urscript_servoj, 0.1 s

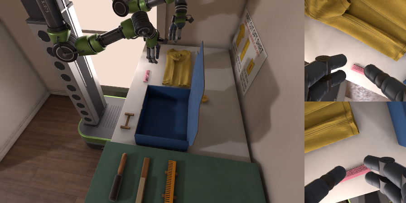R joints -16 -8 118 32 -82 122, 440 -65 170, 14 0 -99, -25 -97 -4, 23, tips 0 -20 145, 12 19 147, -12 19 147. L joints -8 14 99 36 -97 136, 520 86 202, -20 -3 -98, 41 -91 -5, 22, tips 0 20 145, 12 -19 146, -12 -19 147. Torso joints 740. Base. Camera 566 -830 730, -12 63 -76, 98 17 -2
servoj([-0.2830, -0.1358, 2.0650, 0.5539, -1.4228, 2.1213]) # right
rq_move(209) # right
set_thumb([0.000, -0.020, 0.145]) # right
set_index([0.012, 0.019, 0.147]) # right
set_middle([-0.012, 0.019, 0.147]) # right
servoj([-0.1348, 0.2379, 1.7349, 0.6357, -1.6944, 2.3797]) # left
rq_move(211) # left
set_thumb([0.000, 0.020, 0.145]) # left
set_index([0.012, -0.019, 0.146]) # left
set_middle([-0.012, -0.019, 0.147]) # left
set_torso([0.740])
set_base([0.000, 0.000, 0.0000])

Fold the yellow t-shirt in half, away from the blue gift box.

servoj([-0.3106, -0.1432, 2.0794, 0.5351, -1.4143, 2.1420]) # right
set_thumb([0.000, -0.021, 0.145]) # right
set_middle([-0.012, 0.020, 0.147]) # right
servoj([-0.1189, 0.2221, 1.7613, 0.6461, -1.7062, 2.3734]) # left
rq_move(212) # left
set_middle([-0.012, -0.018, 0.146]) # left
set_base([0.013, -0.020, 0.0044])
